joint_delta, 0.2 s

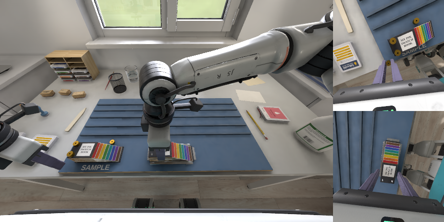R joints 106 10 -98 113 -78 79 10, 313 18 82, 0 0 -100, -100 -1 0, 66. L joints 87 100 -87 140 90 -89 26, 261 373 56, 1 0 -100, -24 -97 0, 17. Torso joints 240. Base. Head 0 49. Camera 148 0 456, 66 0 -75, 0 -100 0

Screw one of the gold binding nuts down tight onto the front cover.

R503556499523501509468500 L528475553500558444552495 B500500500
